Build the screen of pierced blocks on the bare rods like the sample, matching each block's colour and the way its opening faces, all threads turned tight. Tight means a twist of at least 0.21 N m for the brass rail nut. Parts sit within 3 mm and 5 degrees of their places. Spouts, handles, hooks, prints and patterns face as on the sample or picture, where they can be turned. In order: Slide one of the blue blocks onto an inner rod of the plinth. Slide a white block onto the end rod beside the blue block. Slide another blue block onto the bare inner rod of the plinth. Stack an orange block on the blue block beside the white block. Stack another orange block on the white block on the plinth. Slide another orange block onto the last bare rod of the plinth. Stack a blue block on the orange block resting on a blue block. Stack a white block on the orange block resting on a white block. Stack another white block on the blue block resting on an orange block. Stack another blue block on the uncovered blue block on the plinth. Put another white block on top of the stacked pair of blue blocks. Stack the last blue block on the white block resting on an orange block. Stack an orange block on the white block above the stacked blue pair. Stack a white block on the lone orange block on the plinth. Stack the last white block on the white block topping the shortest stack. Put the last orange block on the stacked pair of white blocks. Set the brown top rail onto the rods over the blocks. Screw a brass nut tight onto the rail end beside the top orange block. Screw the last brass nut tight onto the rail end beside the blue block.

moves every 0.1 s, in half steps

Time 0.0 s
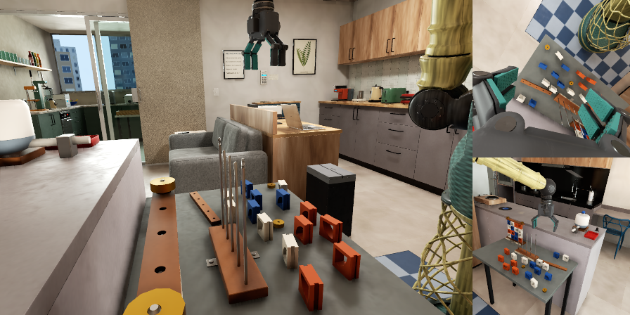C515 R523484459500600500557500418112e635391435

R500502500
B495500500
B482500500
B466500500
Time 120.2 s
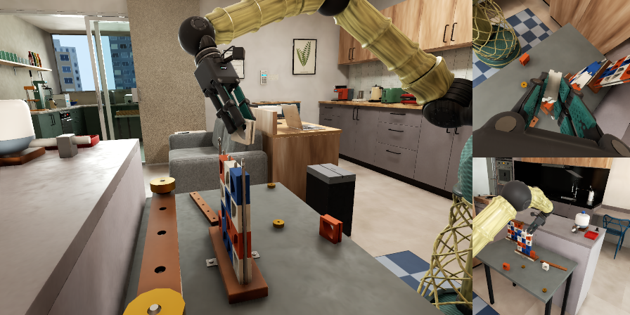C515 R502516395540580456426500433022e578433479

R454478503476570485500
R461486502477560491500
R474500500484542494500
R486508500491524497500
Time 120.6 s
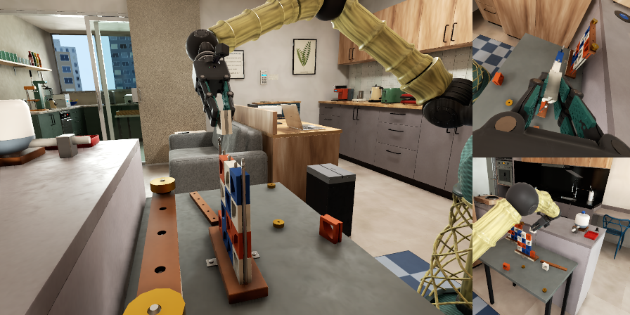C515 R493512396521568430404500471022e579433492

R494510499
R500504500498502501500
hold
hold
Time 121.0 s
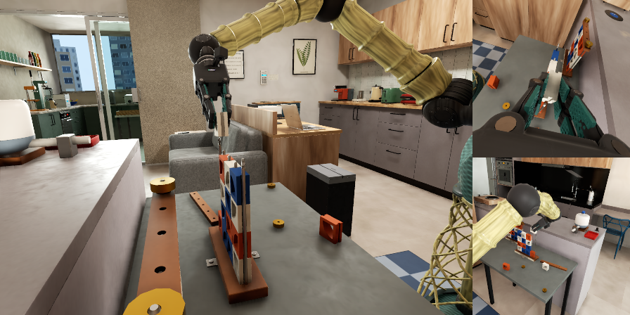C515 R492513396518567428403500475022e580434494

hold
hold
R503502498
R502502496
hold
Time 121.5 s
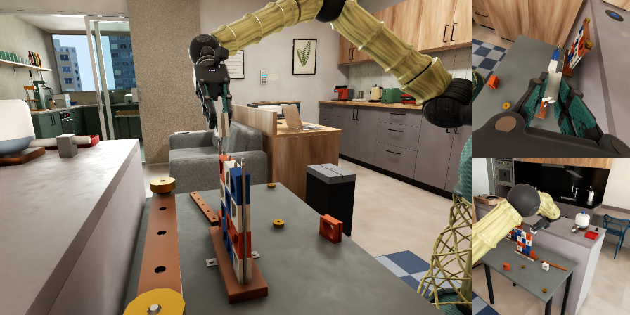C515 R492513396519567428403500475022e580434494

R502500499
hold
hold
R502512499
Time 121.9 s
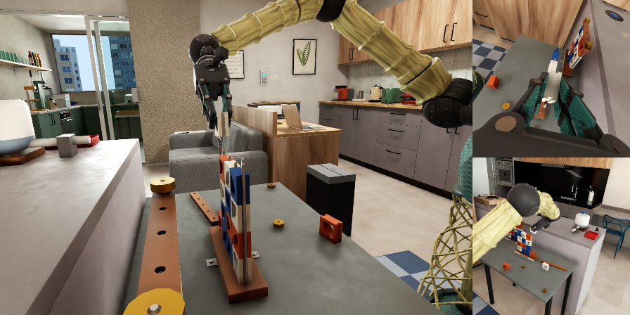C515 R493513396519567428403500475022e580434494

R501524497
R501530497
R500528500501500502500
R501518502507500503500
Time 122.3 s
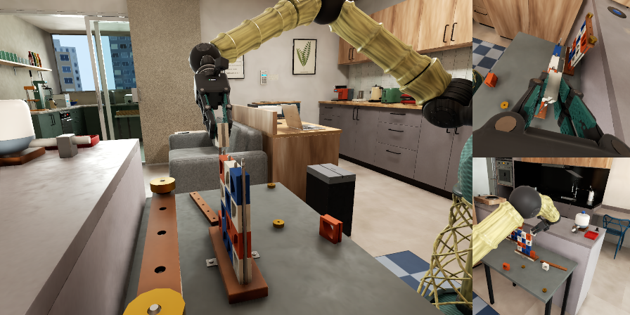C515 R492519396519567428403500475022e578436493

R501508502511500502500
R501508497514500503500
R502514496512500504500
R502526499508500502500
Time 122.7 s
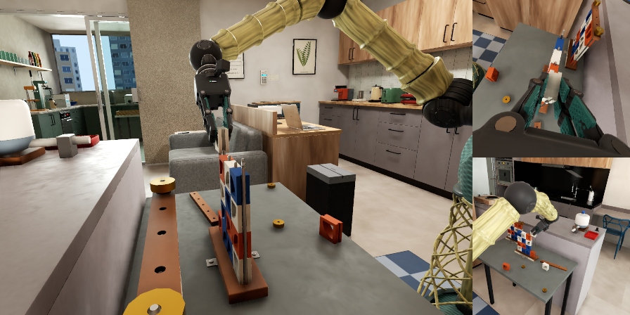C515 R492522396517574435403500475022e579433488

R501540502
R500568500
R502596499500500500500
R502608499e467544505
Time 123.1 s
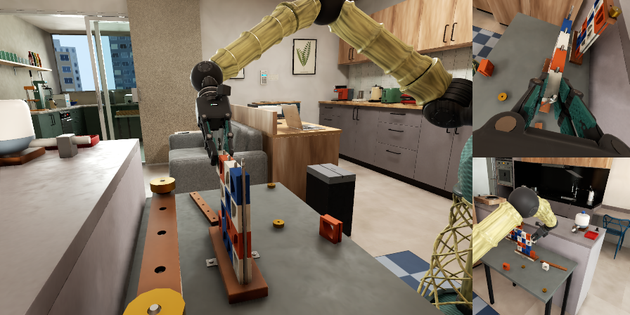C515 R492538396517574435403500475022e575438486

R500606500e467546505
R502596499e469542501
R502584499e476536499
R502558499e484524498
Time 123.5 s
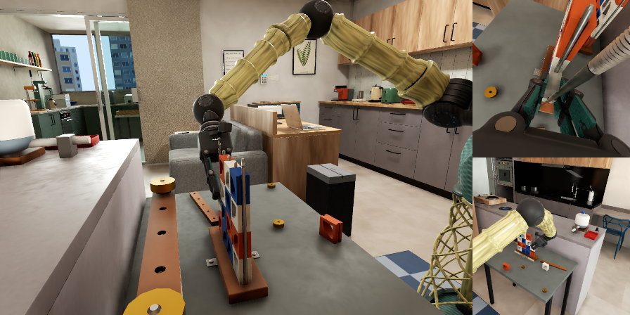C515 R492558396517574435403500475022e568448487

R502532499501500502516e493512500
R503512498
hold
hold
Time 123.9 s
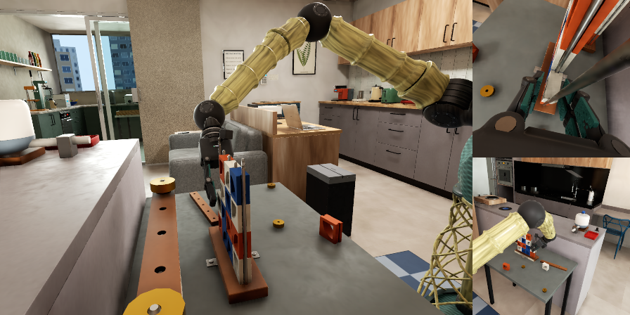C515 R493560395517574435403500475038e566450487

R499500503
R498490511
R495480522
R493478533504500502500
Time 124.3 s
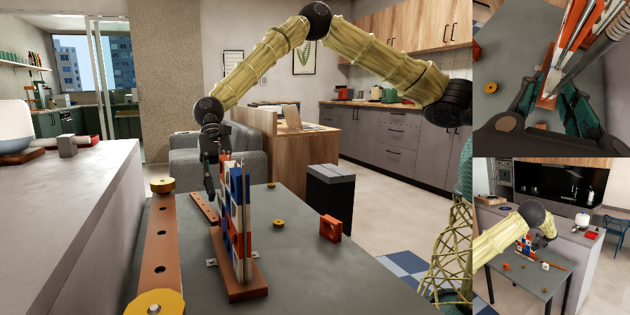C515 R492557399516575436403500475038e567449488

R492482543512502504500
R494496564533504507500
R498512585553506511500
R504524598562504515500
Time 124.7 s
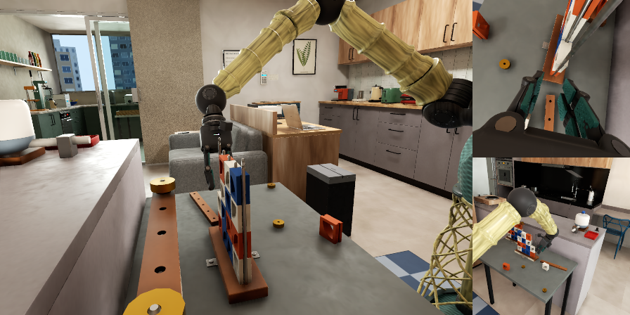C515 R490557412511587453403500478038e573439480

R511534605565502515500
R515542600562502515500
R517544585553502511500
R515538552535502506500
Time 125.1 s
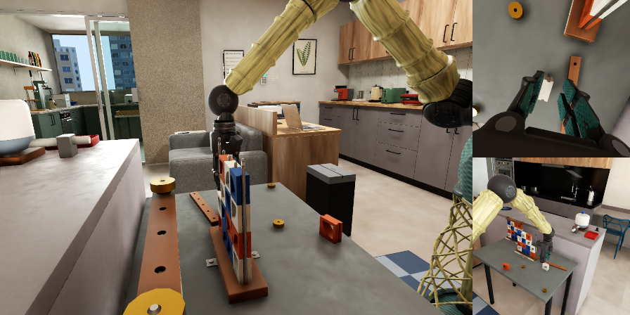C515 R493566434501600495402500480038e582430456

R507528526517502504500
R505518511508500502500
R502508503
hold
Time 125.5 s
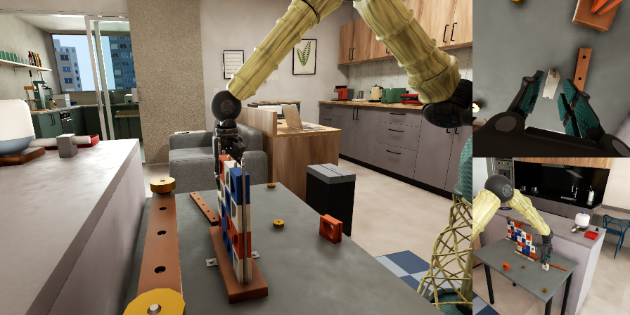C515 R494568436500600500402500480038e582431449

hold
hold
hold
hold
R500502500
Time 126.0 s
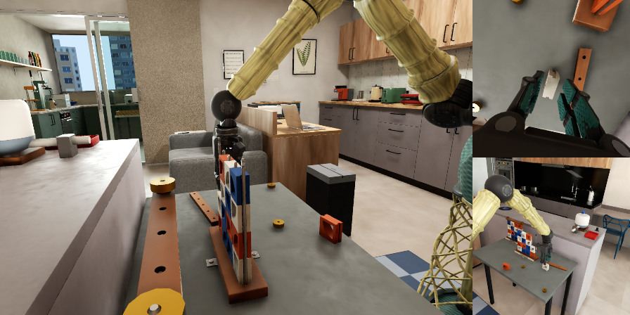C515 R494568436500600500402500480038e582431449

hold
hold
hold
R500516500
